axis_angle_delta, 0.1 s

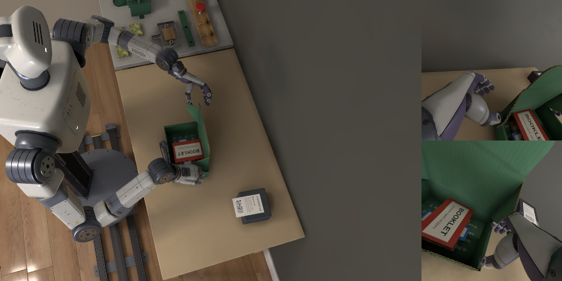R 492 -65 869, -4 12 -99, 97 23 -1, 70, tips 15 6 124, 21 94 125, 4 87 125, -12 90 122, -27 90 109. L 503 223 942, 23 -73 -64, -94 -33 3, 54, tips 14 -13 125, 21 -82 126, 4 -82 126, -13 -83 122, -27 -85 109. Base. Camera 523 -508 2268, 3 40 -92, 99 10 8

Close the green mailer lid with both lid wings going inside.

right position: -0.1 -0.1 -1.4; rotation: -0.55 0.84 0.03 1.2; gripper: 5.4; thumb: 0.0 0.5 0.1; index: -0.1 -0.7 0.1; middle: 0.0 0.0 0.0; ring: 0.0 0.0 0.0; little: 0.0 0.1 -0.1
left position: -1.1 -2.5 0.2; rotation: 0.15 -0.45 -0.88 3.5; gripper: 5.6; thumb: 0.0 0.2 0.0; index: 0.0 0.0 0.0; ring: 0.0 0.0 0.0; little: 0.0 -0.1 0.0
base: 0.0 0.0 0.0
